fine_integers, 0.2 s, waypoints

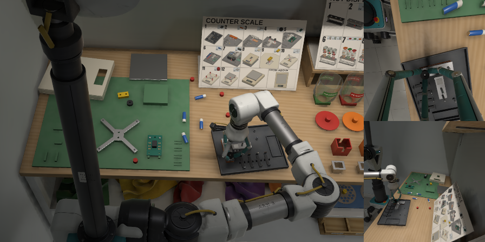R 487 -379 819, 0 1 -100, 84 -54 -1, 18, tips 0 -13 198, 13 8 199, -14 10 198. Base. Camera -349 -182 2161, 59 -1 -81, 5 -100 5
48654,-37901,81854,-27477,-15047,-14,1819,0,-1344,19834,1338,810,19852,-1413,1017,19844,0,0,0

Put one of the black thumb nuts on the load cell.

48911,-37797,81708,-30873,-5757,-5,321,-100,260,19331,-1708,-280,18553,1781,-693,18349,-3,-14,1
